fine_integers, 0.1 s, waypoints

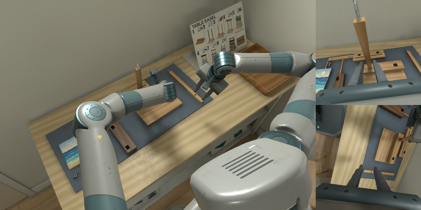R 472 -415 217, 26 1 -96, 96 7 26, 42. L 681 -231 177, 71 -2 -70, -3 -100 0, 35. Base. Camera 97 144 1061, 44 -36 -82, -63 -77 -1
47155,-41540,21680,20078,21451,2748,4184,68137,-23137,17693,28889,-435,12049,3508,0,0,0

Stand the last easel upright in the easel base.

51527,-44944,17477,14505,26185,1446,4184,62755,-18910,21211,28811,-376,12040,3508,0,0,0
